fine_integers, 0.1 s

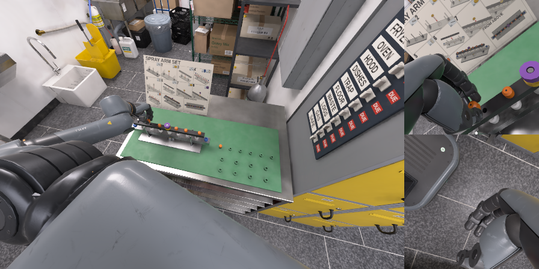R 14 -337 701, -78 0 -62, 62 1 -78, 32, tips 17 23 124, 26 71 125, 6 71 124, -15 71 121. L 366 498 1041, -1 1 -100, -95 -30 0, 7, tips 16 -35 123, 25 -58 124, 6 -58 124, -14 -43 56. Base. Head 31 57. Camera 111 36 1618, 46 27 -84, 51 -86 0
1383,-33714,70119,-16789,-16918,8085,3158,1698,2272,12390,2570,7090,12470,560,7069,12420,-1473,7108,12121,36599,49811,104098,-25291,18583,148,732,1648,-3456,12270,2453,-5839,12438,560,-5836,12417,-1353,-4254,5646,0,0,0,5329,10006

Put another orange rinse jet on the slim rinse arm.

1343,-33735,70102,-16788,-16920,8079,3106,1705,2274,12393,2568,7072,12392,560,6996,12469,-1500,7100,12125,36524,49689,103909,-25220,18531,-56,0,1803,-4536,11970,2453,-5241,12243,560,-5374,12223,-1334,-4179,5712,-5,1,4,5324,10005
